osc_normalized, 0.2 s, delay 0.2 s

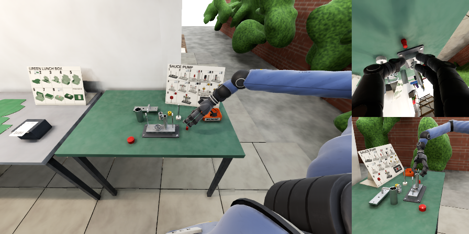R 623 -300 78, 14 68 -71, -81 50 32, 22, tips 0 -23 176, 15 22 178, -15 22 178. Camera 132 -38 609, 69 -26 -67, -36 -93 0

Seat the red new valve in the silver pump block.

[0.000, 0.015, -0.004, -0.218, 0.037, 0.096, 0.69, 0.000, 0.000, 0.000, 0.000, 0.000, 0.000, 0.000, 0.000, 0.000]
